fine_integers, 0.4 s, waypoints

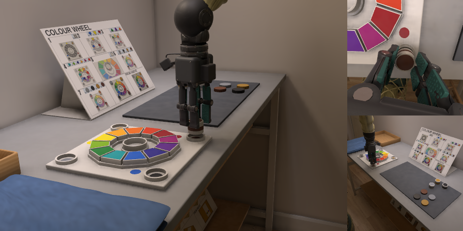R 568 -117 66, 0 0 -100, -12 -99 0, 35. Camera 143 639 343, 52 -80 -30, -85 -53 -3
56823,-11712,6636,-31341,1894,68,3539

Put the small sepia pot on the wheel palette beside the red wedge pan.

56824,-11660,5954,-31343,1891,68,3072
